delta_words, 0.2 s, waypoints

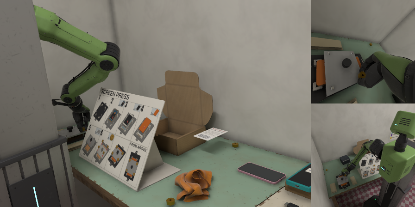R -402 477 1454, 0 100 -2, 15 2 99, 18, tips 16 31 124, 24 64 125, 6 64 125, -10 40 64. Base. Camera 528, -3 26 97, 99 10 0

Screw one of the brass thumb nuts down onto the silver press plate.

R left 1 away 1 tipaway 1 cw 16 close 15t498511497i500497499m500496498r500500497 B500500500
